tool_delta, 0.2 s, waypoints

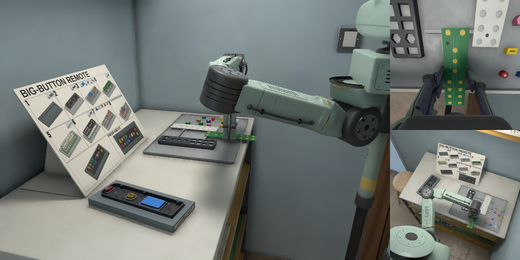R 130 391 1059, 0 100 -1, 25 1 97, 49. Camera 419, 0 34 94, 100 0 0

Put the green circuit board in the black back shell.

R500500496500500500490
